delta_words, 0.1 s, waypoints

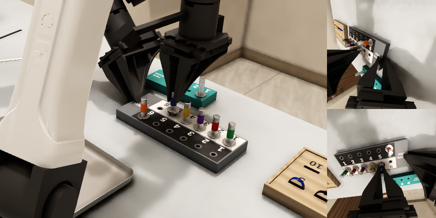R 36 321 584, 0 100 0, -75 0 66, 9. L -29 352 628, 50 72 -47, -56 69 46, 15. Camera 373, 3 51 86, 100 -6 0

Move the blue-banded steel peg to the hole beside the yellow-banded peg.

R right 0 tipaway 0 close 5 L left 1 tipaway 0 close 1
